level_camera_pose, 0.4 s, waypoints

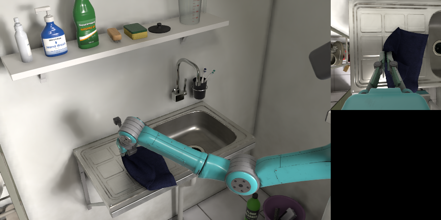R -187 855 1020, -24 83 50, 84 -8 54, 3. Camera 1790, -1 54 84, 100 2 0
R453714505476583550584492554003

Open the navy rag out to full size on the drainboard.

R442724499472577557584492554000
